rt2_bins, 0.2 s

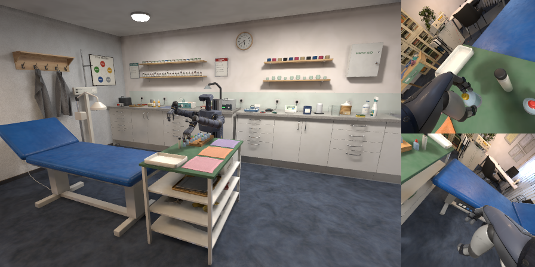R 437 -274 172, 0 0 -100, 97 26 0, 57, tips 15 11 124, 24 83 125, 6 83 125, -10 40 66, -21 39 60. L 731 419 97, 0 0 -100, -99 -11 0, 31, tips 15 -22 124, 24 -68 126, 6 -67 125, -10 -42 56, -22 -42 51. Base. Camera 1876 1905 625, -64 -73 -24, -75 67 -1

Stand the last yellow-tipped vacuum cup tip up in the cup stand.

0 128 128 128 128 128 128 104 128 128 128 128 128 128 128 128 128 128 128 128 128 128 128 104 124 132 128 128 115 213 128 128 128 128 128 128 128 128 128 128 128 128 128 128 128 128 128 128
